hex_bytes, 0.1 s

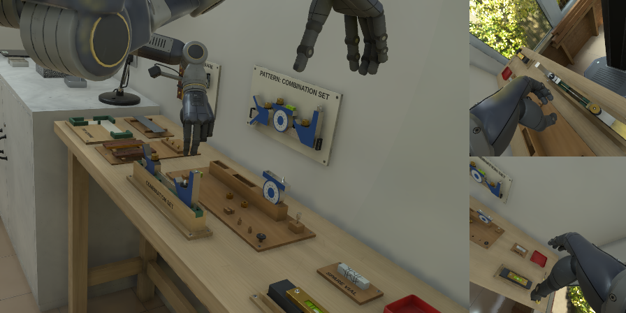R 150 92 680, 0 100 0, 83 0 56, 96, tips 15 -12 123, 21 106 124, 4 106 125, -13 107 122, -28 104 102. L -70 400 1115, 0 100 0, -25 0 97, 26, tips 15 -26 124, 24 -68 126, 6 -67 125, -10 -40 66, -21 -39 60. Base. Camera 534, 4 34 94, 99 -12 0

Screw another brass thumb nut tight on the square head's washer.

80080080080080080000080080080080080080080080080080080080080080080079F7BF7FD7F97FE5DDB92800800800800800800800800800800800800800800800800800800
